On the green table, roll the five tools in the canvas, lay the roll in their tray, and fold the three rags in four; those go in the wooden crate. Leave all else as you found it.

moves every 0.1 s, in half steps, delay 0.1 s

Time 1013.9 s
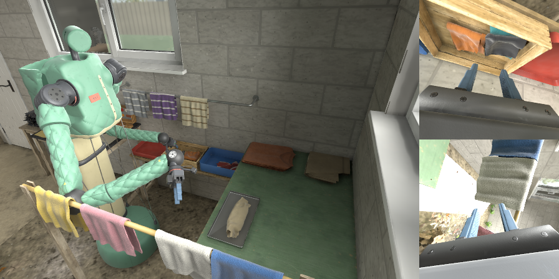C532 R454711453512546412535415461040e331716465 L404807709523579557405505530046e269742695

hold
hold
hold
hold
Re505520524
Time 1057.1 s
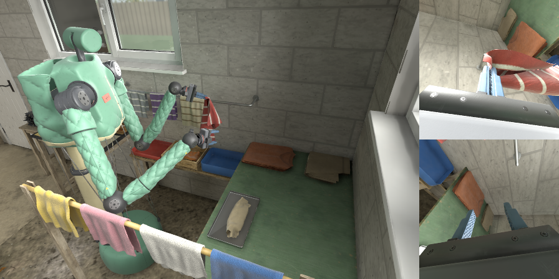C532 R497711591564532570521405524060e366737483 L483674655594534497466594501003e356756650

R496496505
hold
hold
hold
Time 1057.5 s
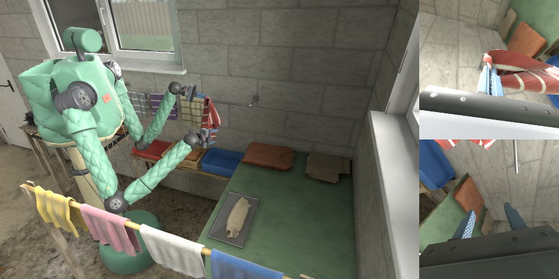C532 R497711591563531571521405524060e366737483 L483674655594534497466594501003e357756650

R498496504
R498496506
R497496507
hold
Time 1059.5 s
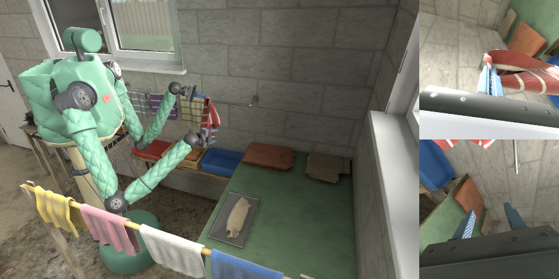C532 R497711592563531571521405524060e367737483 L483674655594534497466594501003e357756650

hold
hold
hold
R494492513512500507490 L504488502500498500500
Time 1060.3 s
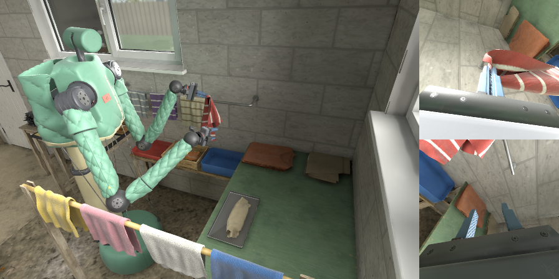C532 R496708597560527575534406507050e366741490 L486670654594534501466594500003e362754647

R489482530526502520500 L509476499501494498500e534490512
R488482532525502522500 L511474500501492498500e536490522
R490484533525504522500 L511474500498492499500e537490520
R491482531525504522500 L511474500498494499500
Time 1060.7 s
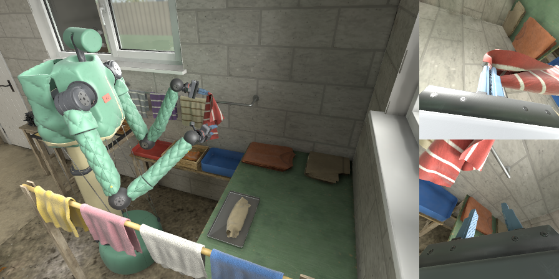C532 R494705603558522579548413489050e365745499 L489665654594533506467594498003e368752651

R491484531526502520500e496520555 L511476500500494500500
R491482531526502520500 L509476499501494498500
R492484529525504522500 L509474499501492498500
R491480531527504523500 L511472500499492497500
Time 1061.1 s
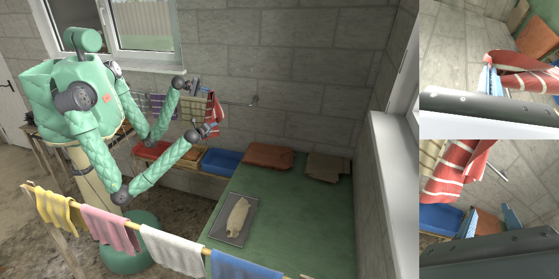C532 R493703608557516581558423474050e363748507 L491661653594533510467594497003e373750650

R491482531526502520500 L511474500498492499500
R491482531526502520500 L512476498500494500500
R492484529526504520500e491516561 L510476498501494498500
R492482529525504522500e489516567 L509476499501492498500
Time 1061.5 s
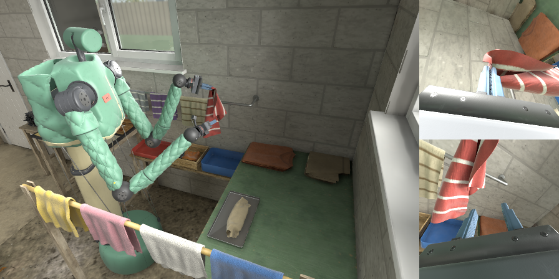C532 R492700614557509582568439459050e360752518 L494656653593533515468595495003e379747647

R490482528525504522500e489512565 L509474499498492499500
R490480528526502520500e490508563 L511474500500494500500
R492484529528502521500 L511474500501494498500
R492484529525504522500 L511474500501492498500
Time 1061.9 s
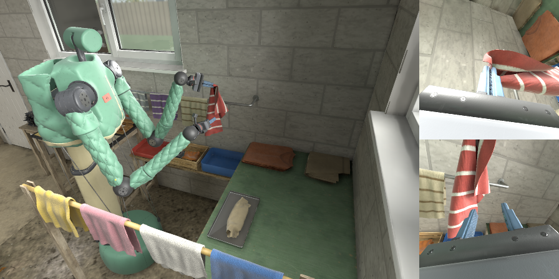C532 R490697620557502582575460448050e356755532 L497652652593532519469595494003e384744644

R492484529525504522500 L510476498498492499500
R493482527526504520500 L510474498498494499500
R493482525526502520500 L510476498501494498500
R493482527525502522500 L510474498501492498500
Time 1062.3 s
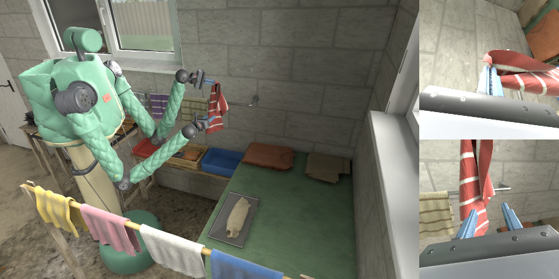C532 R490694626560496580578482441050e352757546 L499647652592532524470595492003e389741641

R491484527524502521500e484498574 L508474497
R492488518516502513500e490498553 L505482498500496500500
hold
hold
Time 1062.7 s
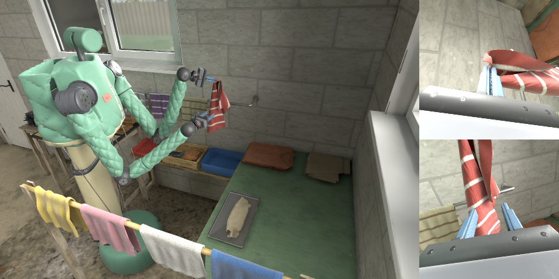C532 R489691630561492579579500438050e348757559 L501643652591531527470595491003e394738640

hold
hold
hold
R496496498 L496496498
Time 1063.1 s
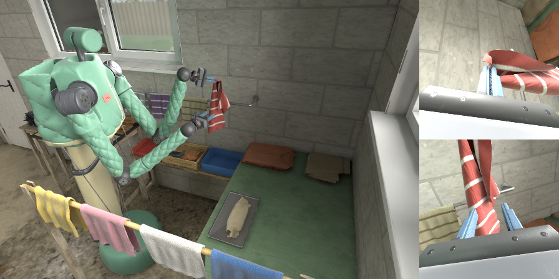C532 R489691630561492578579500438050e348757559 L502644652591531527470595491003e394738640

L494496498
R497498497
hold
hold
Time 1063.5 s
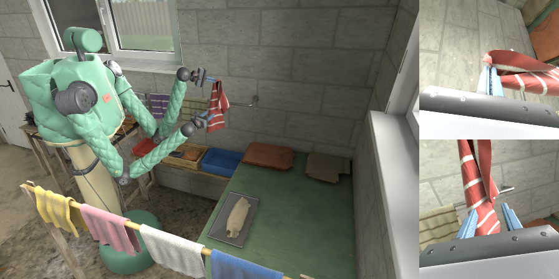C532 R489691630561492578579500438050e348757558 L501643651591531527470595491003e394738639

hold
R497496501 L498496499
hold
hold
hold
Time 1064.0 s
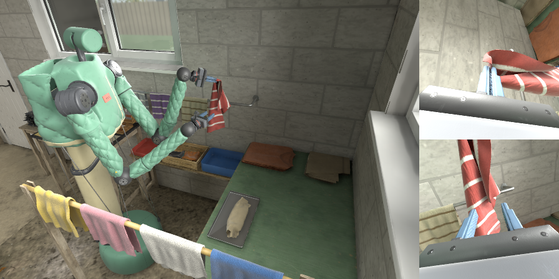C532 R489691630561492579579500438050e348757558 L501643651591531527470595491003e394738639

hold
hold
hold
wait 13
R518494514500498500480
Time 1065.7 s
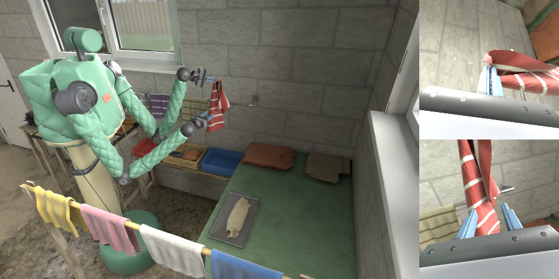C532 R489691630561492579579500438050e348757558 L501643651591531527470595491003e394738639

R539492530500494500500
R547490538500492500500
R543494536500492500500e564480508
R534494532500492500500e554482510
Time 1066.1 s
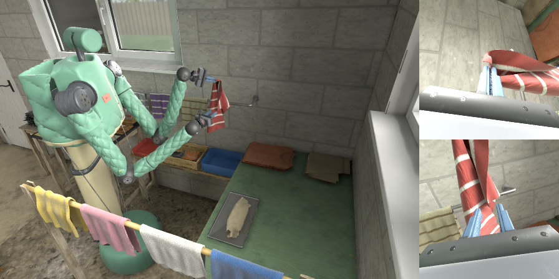C532 R495690635559492581581500441030e356755559 L501643651591531527470595491003e394738639

R525492528500492500500
R518490523
R517492521
R514494519500498500500
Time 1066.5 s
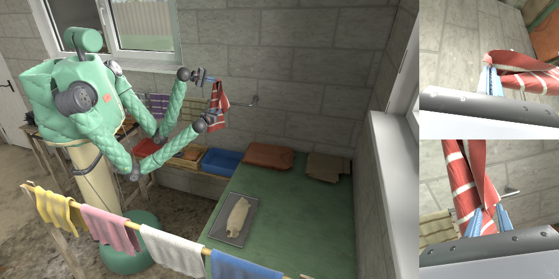C532 R502690641555492583584500445030e366751561 L501643651591531527470595491003e394738639

R513496516
R512496514500498500500
R512496514
R512494512
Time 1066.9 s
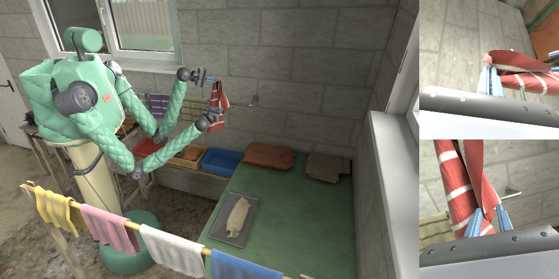C532 R506689645553492584584500446030e369750563 L501643651591531527470595491003e394738639

R513494510
R514496508
R512496507
R507494503
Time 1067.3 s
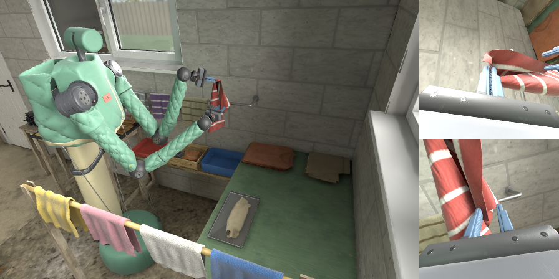C532 R509689647553492584584500446030e372748564 L501643651591531527470595491003e394738639

R502496501
hold
hold
hold
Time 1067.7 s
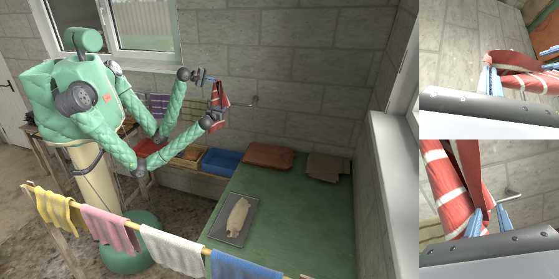C532 R510689648553492584584500446030e373748564 L501643651591531527470595491003e394738639

hold
hold
hold
hold
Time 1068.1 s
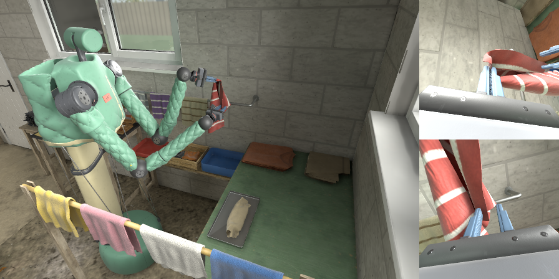C532 R510689648553492584584500446030e373748564 L501643651591531527470595491003e394738639

hold
R496496498
hold
hold
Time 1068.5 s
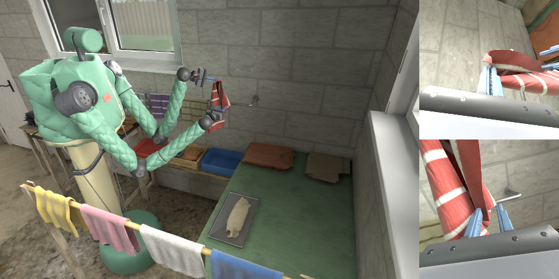C532 R510689648553492584584500446030e373748564 L501643651591531527470595491003e394738639

hold
hold
hold
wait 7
R493498495501490498500e519494486
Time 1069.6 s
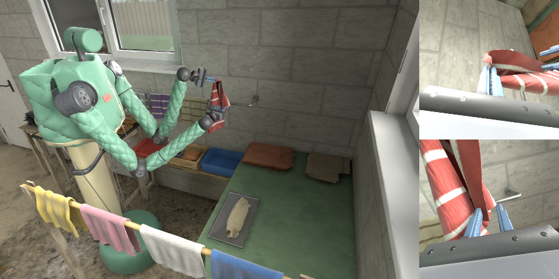C532 R510689647553492584584500446030e373748564 L501643651591531527470595491003e394738639

R490500489501482498500e530492471
R490500487500478500500e535488465
R489500491500476500500e538486468
R491498496500476500500
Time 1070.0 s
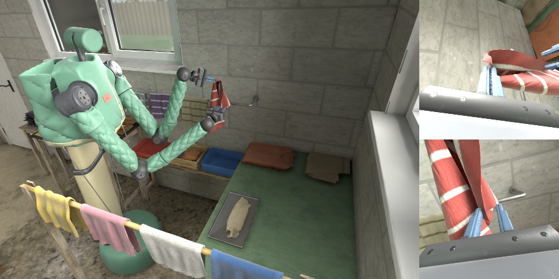C532 R509689646545491589589500455030e376748559 L501643651591531527470595491003e394738639

R492500499500478500500
R493498501500478500500
R496498505500476500500
R498496510500474500500
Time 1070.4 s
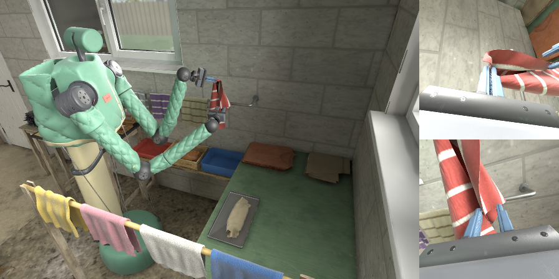C532 R508690646529491595596500470030e382745554 L501643651591531527470595491003e394738639

R502496512498476499500
R501496507498486499500
R498496504500494500500
hold
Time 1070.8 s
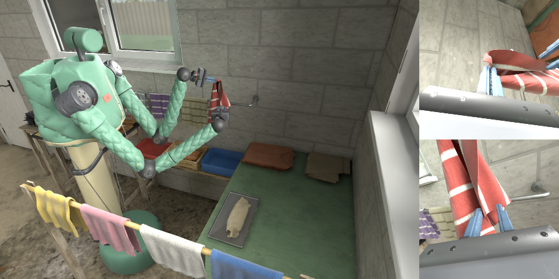C532 R509690648514492599599500486030e390741553 L502643651591531527470595491003e394738639

hold
R496496498
hold
R498498499500500500494 L498498499
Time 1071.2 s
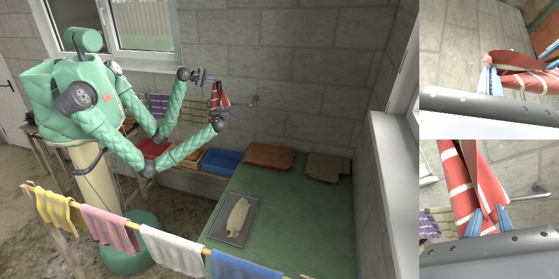C532 R508690648514491599599500486030e390741553 L501643651591531527470595491003e394738639

R497498501
R495498502
R492498503500500500494
R492498503
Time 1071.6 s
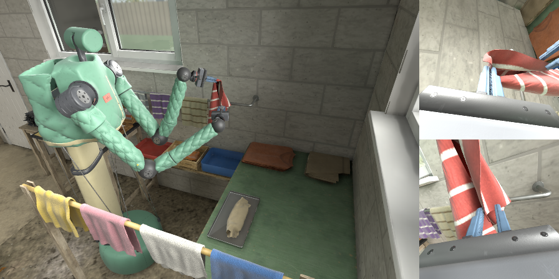C532 R508690648514491599599500486018e389741553 L501643651591531527470595491003e394738639

R493498501500500500494
R493498501
R493498501500500500496
R495498502
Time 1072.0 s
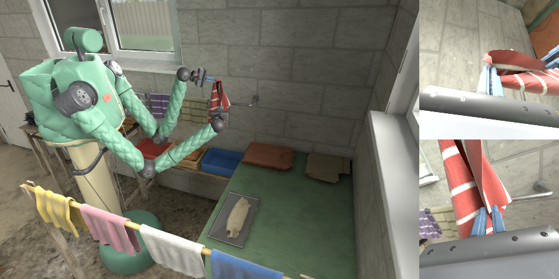C532 R507690648514491599599500486012e389741553 L501643651591531527470595491003e394738639

R496498500500500500497
hold
hold
hold
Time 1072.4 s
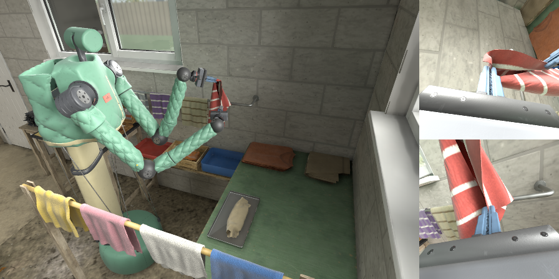C532 R507690649514491599599500486002e388742554 L501643651591531527470595491003e394738639

R497496501501500498497
R498496499499500497500
R505494493496504489500 L494496499
R516492487492506479504 L489498500501498498500e493502495
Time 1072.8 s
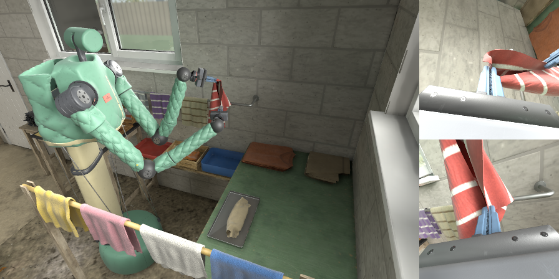C532 R507690649514491599599500486002e389742554 L501643651591531527470595491003e394738639

R522488483490508472500 L486498498
R523486482491508470500 L484498497500498496500
R521484483489510469500 L485496500
R520480485489510469500 L484496502
